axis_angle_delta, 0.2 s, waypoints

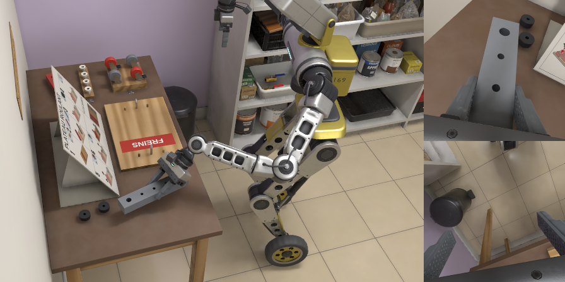R 327 -237 1043, 0 0 -100, 0 100 0, 110. L 606 441 885, 66 39 -64, 50 -86 0, 45. Base. Camera 613 1517 2169, -12 -71 -70, -99 8 8

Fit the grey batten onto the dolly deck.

right position: 0.0 0.0 0.0
left position: 0.6 -4.7 1.8; rotation: 0.00 0.00 -1.00 2.3; gripper: 3.4
